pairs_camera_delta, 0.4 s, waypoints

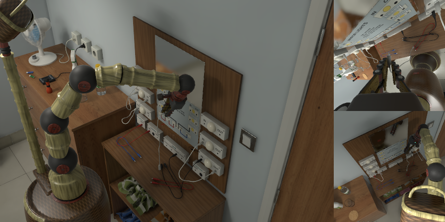R 1 6 1733, -28 42 86, 21 90 -38, 11. Base. Camera 1513, 0 -80 -60

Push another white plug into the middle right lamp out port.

position x=+87 y=+134 z=-26 rotation rx=+14.8 ry=-11.2 rz=-14.6 grip=-11 | base forward=+0 left=+0 turn_left=+0.0
